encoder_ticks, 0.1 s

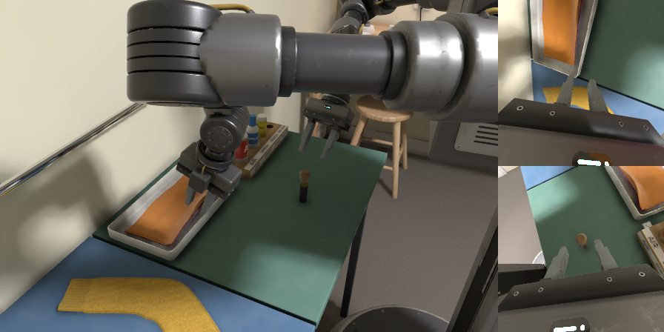R joints 69 44 -105 134 -30 -33 78, 359 -86 131, 18 63 -75, 96 -28 0, 50. L joints 98 28 -123 114 -56 -25 75, 530 201 143, 35 -4 -94, -93 10 -35, 26. Torso joints 764. Base. Camera 198 786 685, 29 -77 -56, -94 -34 -1
2833,2553,851,3576,1711,1677,2935,50,3163,2366,653,3344,1416,1767,2904,26,764,0,0,2048

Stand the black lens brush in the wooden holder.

2827,2551,851,3570,1714,1677,2929,50,3163,2366,653,3344,1416,1768,2903,26,764,0,0,2048
